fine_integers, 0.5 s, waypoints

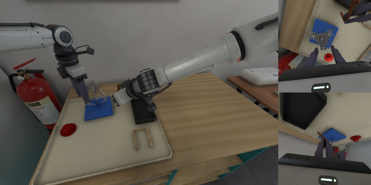R 563 47 106, 54 46 -71, -63 78 2, 10. L 577 197 125, -1 1 -100, -77 -64 0, 56. Base. Camera 155 -10 471, 77 -9 -63, -12 -99 0
56332,4673,10639,-7899,22499,3511,1026,57656,19748,12544,-28423,13297,118,5644,0,0,0

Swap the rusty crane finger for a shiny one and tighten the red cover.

56327,4670,10655,-7901,22486,3510,23,55004,22477,12534,-27853,14568,77,5644,0,-5,-3
